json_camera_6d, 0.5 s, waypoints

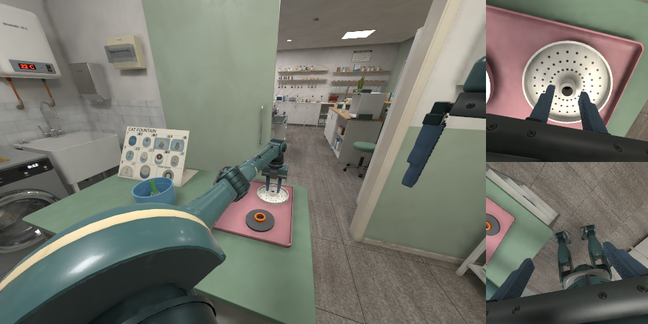R 241 37 152, 0 91 42, 59 34 -74, 110. L 141 126 760, -1 91 41, 95 13 -28, 39. Base. Head 54 24. Camera 473, 0 -91 -41
{"right": {"position": [0.241, 0.037, 0.152], "rotation": [0.809, -0.244, 0.534, 0.587, 0.336, -0.736], "gripper": 0.110}, "left": {"position": [0.141, 0.126, 0.760], "rotation": [0.313, -0.388, 0.867, 0.950, 0.134, -0.283], "gripper": 0.039}, "base": [0.000, 0.000, 0.000], "head": [0.943, 0.427]}

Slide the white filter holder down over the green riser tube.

{"right": {"position": [0.241, 0.037, 0.152], "rotation": [0.810, -0.243, 0.534, 0.587, 0.336, -0.737], "gripper": 0.110}, "left": {"position": [0.142, 0.140, 0.768], "rotation": [0.311, -0.395, 0.864, 0.950, 0.134, -0.281], "gripper": 0.039}, "base": [0.000, 0.000, 0.000], "head": [0.943, 0.427]}
